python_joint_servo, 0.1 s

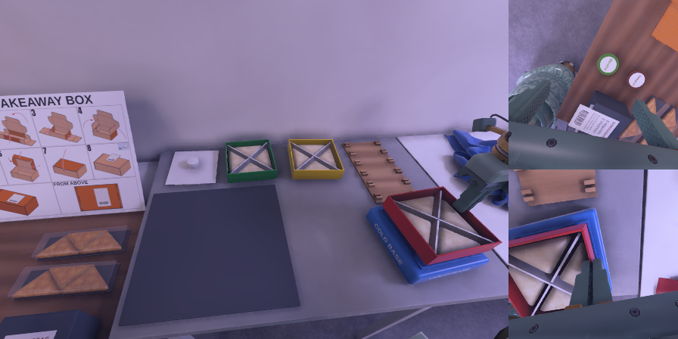R joints 116 113 -101 122 -130 117 -21, 291 -515 98, -1 5 -100, -16 -99 -4, 2. L joints 127 108 -98 138 148 -135 -9, 285 429 155, -1 0 -100, 100 0 -1, 110. Torso joints 236. Base. Head -21 46. Camera 187 -28 471, 66 -25 -71, -35 -94 0
right.servo_j([2.030, 1.976, -1.757, 2.121, -2.264, 2.036, -0.369])
right.gripper.move(0.002)
left.servo_j([2.223, 1.890, -1.710, 2.404, 2.578, -2.362, -0.149])
left.gripper.move(0.110)
torso.move(0.236)
base.move(0.000, 0.000, 0.000)
head.move(-0.358, 0.795)

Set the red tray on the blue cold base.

right.servo_j([2.057, 1.967, -1.780, 2.090, -2.257, 2.063, -0.401])
right.gripper.move(0.000)
left.servo_j([2.222, 1.890, -1.707, 2.403, 2.582, -2.364, -0.148])
head.move(-0.355, 0.795)
